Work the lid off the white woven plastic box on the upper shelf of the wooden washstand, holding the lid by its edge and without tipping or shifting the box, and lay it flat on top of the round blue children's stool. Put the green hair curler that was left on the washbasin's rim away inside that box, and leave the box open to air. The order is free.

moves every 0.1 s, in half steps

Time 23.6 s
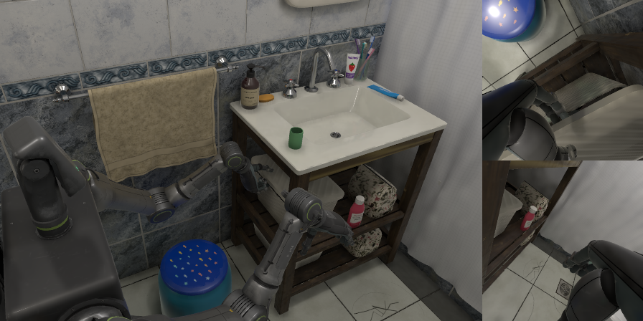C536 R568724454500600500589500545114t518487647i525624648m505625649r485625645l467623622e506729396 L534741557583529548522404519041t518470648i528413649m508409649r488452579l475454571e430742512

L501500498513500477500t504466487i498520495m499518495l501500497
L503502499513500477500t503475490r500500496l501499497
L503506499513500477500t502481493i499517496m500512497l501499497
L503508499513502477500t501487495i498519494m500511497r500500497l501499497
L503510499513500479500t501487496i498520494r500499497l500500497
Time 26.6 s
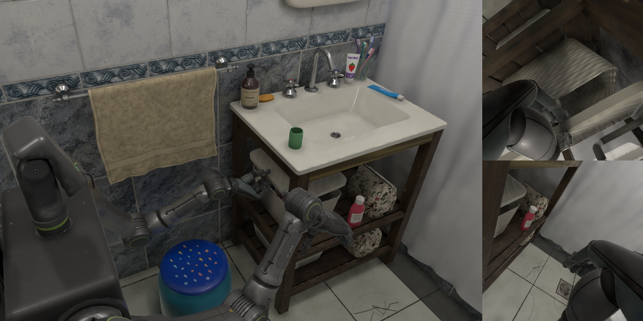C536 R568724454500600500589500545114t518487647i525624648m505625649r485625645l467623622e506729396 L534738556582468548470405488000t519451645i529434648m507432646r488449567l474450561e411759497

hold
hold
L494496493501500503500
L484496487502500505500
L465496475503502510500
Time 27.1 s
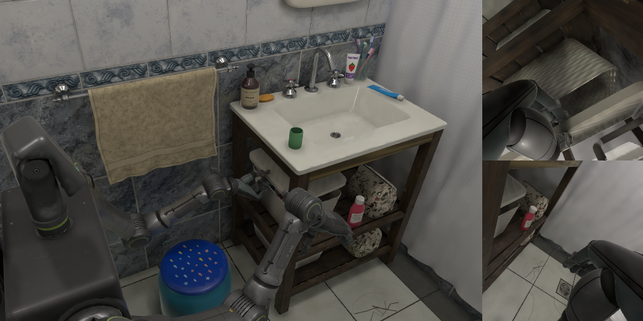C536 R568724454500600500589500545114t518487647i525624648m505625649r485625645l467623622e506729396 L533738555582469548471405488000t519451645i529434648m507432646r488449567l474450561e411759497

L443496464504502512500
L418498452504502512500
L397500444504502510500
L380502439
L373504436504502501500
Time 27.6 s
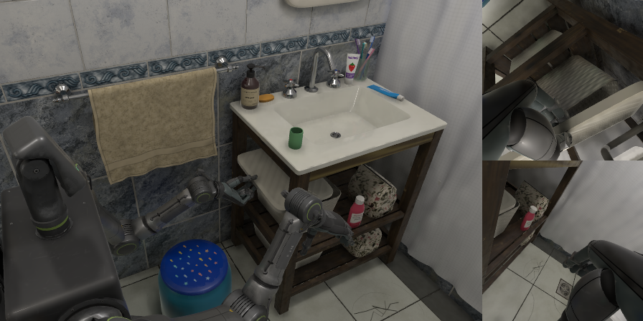C536 R568724454500600500589500545114t518487647i525624648m505625649r485625645l467623622e506729396 L518739547585475546478403487000t519451645i529434648m507432646r488449567l474450561e399764492

L369506435501502498500
L370506433500502496500
L370506433
L368508432498500495500
L370514433497500497500
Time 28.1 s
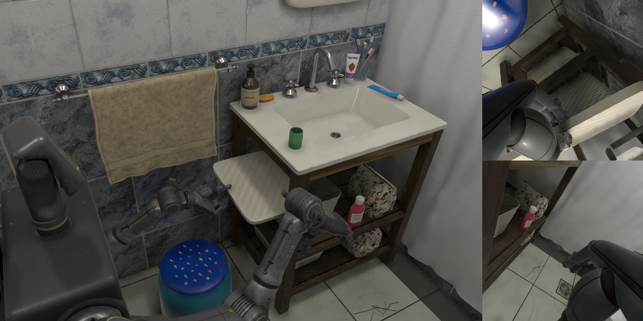C536 R568724454500600500589500545114t518487647i525624648m505625649r485625645l467623622e507729396 L493740534585474546478403488000t519451645i529434648m507432646r488449567l474450561e374768482

L372522432495500496500
L377534436495498496500
L380546439493494497500
L387562449493490497500
L396578459493484497500
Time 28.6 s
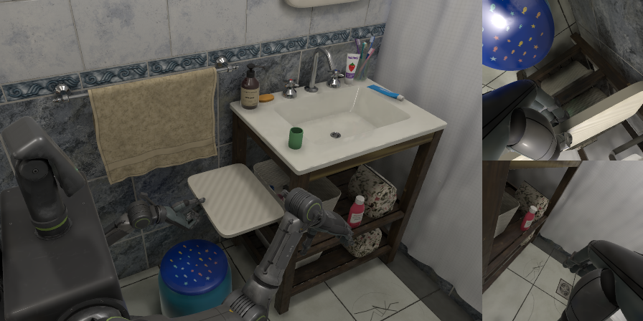C536 R568724454500600500589500545114t518487647i525624648m505625649r485625645l467623622e507729395 L469748522584476549477403492000t519451645i529434648m507432646r488449567l474450561e349767462

L407596469495480496500
L415608475495478496500
L426618475498478495500
L434624471499478497500
L440626467501480498500
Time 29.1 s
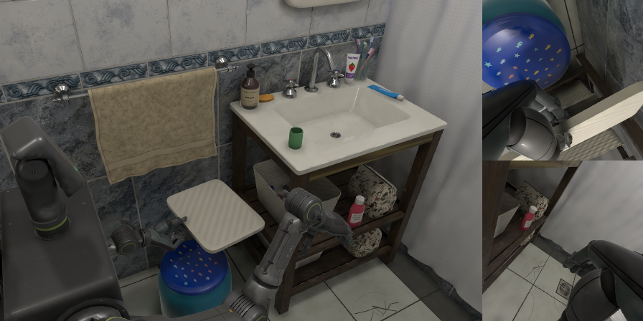C536 R568724454500600500589500545114t518487647i525624648m505625649r485625645l467623622e507729395 L452769517575475561476403491000t519451645i529434648m507432646r488449567l474450561e338763434

L440626461502484501500
L435620459506488502500
L429612457507492503500
L433588463
L441562470506500500500
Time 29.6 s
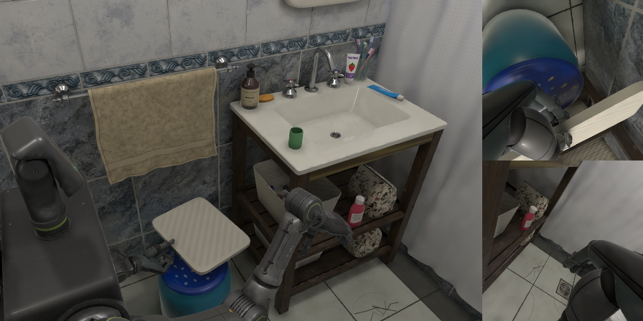C536 R568724454500600500589500545114t518487647i525624648m505625649r485625645l467623622e507729396 L439792510570474566478403486000t519451645i529434648m507432646r488449567l474450561e336757417

L451544478
L454536481504502500500
L455534482504504500500
L440540478503510497500
L424548474502520494500
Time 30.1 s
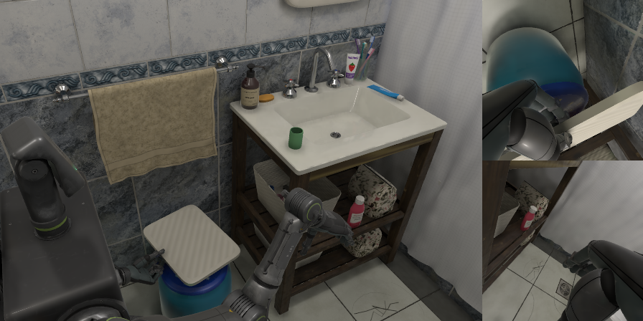C536 R568724454500600500589500545114t518487647i525624648m505625649r485625645l467623622e507729396 L430800506572473564478404484000t519451645i529434648m507432646r488449567l474450561e330754415

L425544477501528492500
L440536483500534494500
L459526490498538495500t505470484
L474524494496540499500
L487524499495542502500
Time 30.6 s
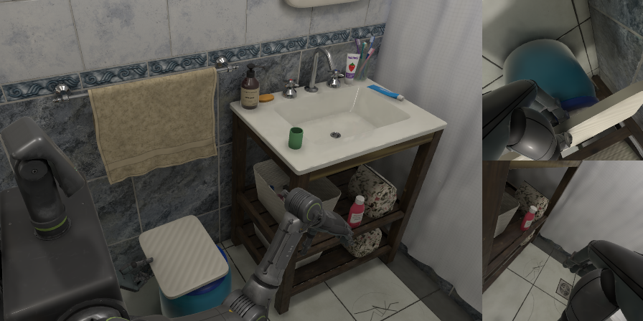C536 R568724454500600500589500545114t518487647i525624648m505625649r485625645l467623622e507729395 L419808502583470548471405490000t519451645i529434648m507432646r488449567l474450561e318749426

L499526502497538503500
L507532505497530501500
L507536503500518500500
L506536502
L503530499
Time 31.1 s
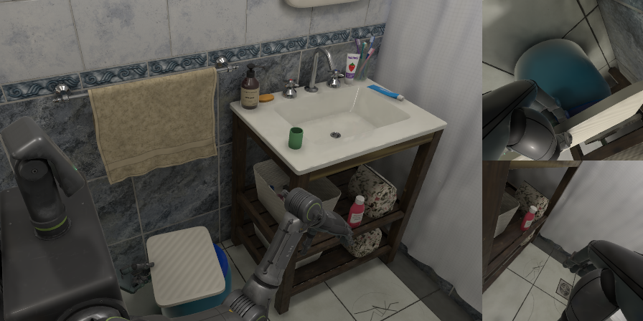C536 R568724454500600500589500545114t518487647i525624648m505625649r485625645l467623622e507729395 L420815501590472532471404497000t519451645i529434648m507432646r488449567l474450561e317750437

L501520498
L501512498
L498504499500500500500
hold
hold
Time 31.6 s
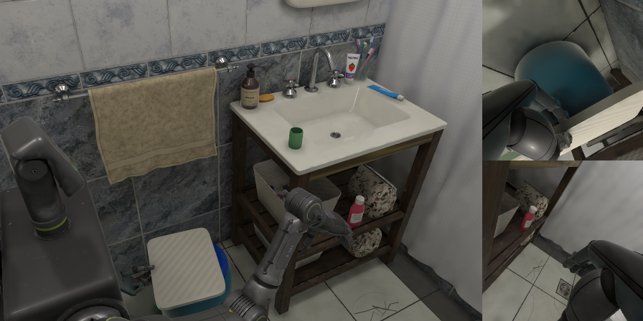C536 R568724454500600500589500545114t518487647i525624648m505625649r485625645l467623622e507729395 L420818501591472532471404497000t519451645i529434648m507432646r488449567l474450561e318752438

hold
L501498498
Lt504476489i496514494m499509496
L501502498t501490497i498506498m500504499
L500506500500500500500t500501500i501500500m501500500
L500508500i501499500m500499500
hold
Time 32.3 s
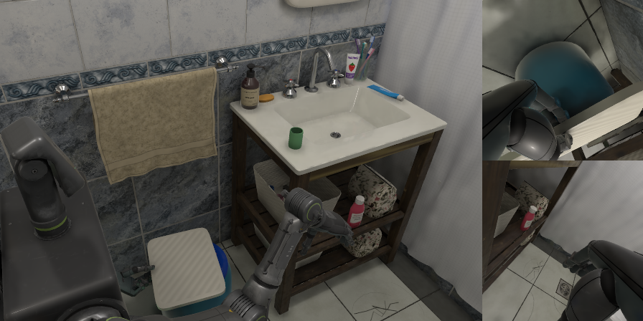C536 R568724454500600500589500545114t518487647i525624648m505625649r485625645l467623622e507729395 L420819501591472532471404497003t519453646i529432648m508431647r488449567l474450561e318752438

Lt500500499i500499500m500499500
Lt500502500i500498500m500497500
Lt500509501i500493500m500492501r500501502l500501502
Lt500512502i500492501m500490502r500500504l501503506
Lm500493502r500501504l500502504
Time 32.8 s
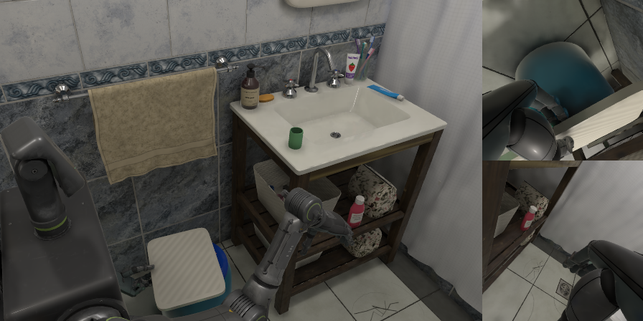C536 R568724454500600500589500545114t518487647i525624648m505625649r485625645l467623622e507729395 L420819501591472532471404498018t519460646i529426649m507424648r488450569l474451563e319752438

Lt499506501m500498501r500504505l501503504
L496498499t499504501i500497500m500498501r500503505l501502504
L491500496t499507501i500494500m500495501
L475502492t500509501i500491500m500491501
L453502488498500499500t500511500i500489500m500489500r500500503l501499502
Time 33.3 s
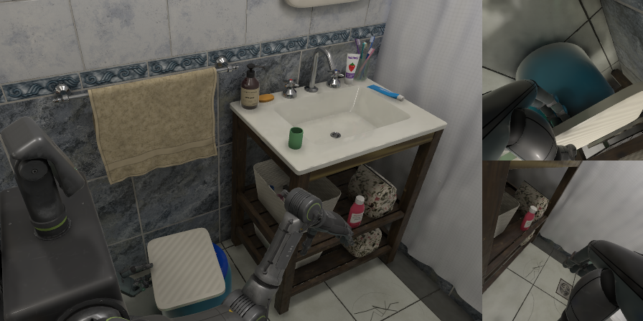C536 R568724454500600500589500545114t518487647i525624648m505625649r485625645l467623622e507729395 L419819501591472532471404498036t517471648i529418649m507416650r488452575l475455569e318752438

L430488487493496495500t500512500i499489500m500489500
L412462493485490490500t500510500i499490500m500491500
L413428506473482481500m500495500r500500501l500500501
L435392523462474470500i500497500
L473368541455468463500
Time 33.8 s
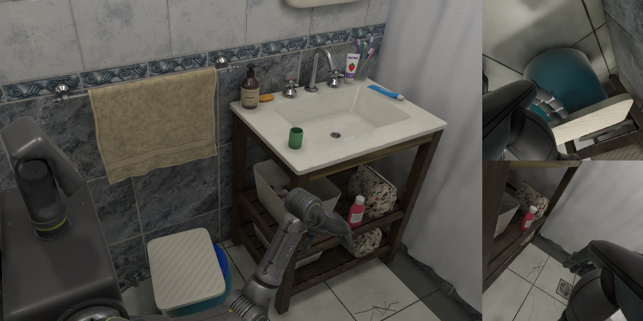C536 R568724454500600500589500545114t518487647i525624648m505625649r485625645l467623622e507729395 L404811501586470542464407507062t518484648i528404649m508404649r488453578l475454571e308742435

L518356557451464457500
L558356566451464457500
L588360572452464459500
L608364569452466464500
L622368566454466469500
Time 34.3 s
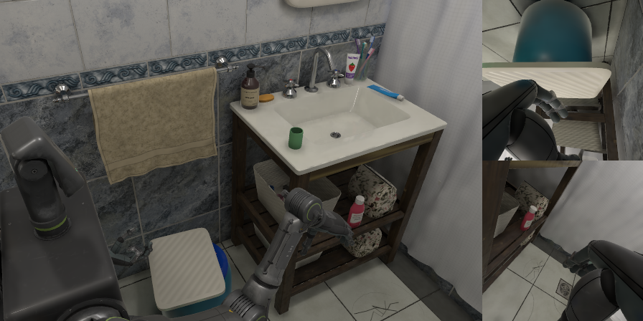C536 R568724454500600500589500545114t518487647i525624648m505625649r485625645l467623622e507729395 L413784516564468570438425522062t518484648i528404649m508404649r488453578l475454571e304739438

L633370561455468473500
L637374555453472477500
L642376548452476479500
L645378541452480479500
L645380536453482477500
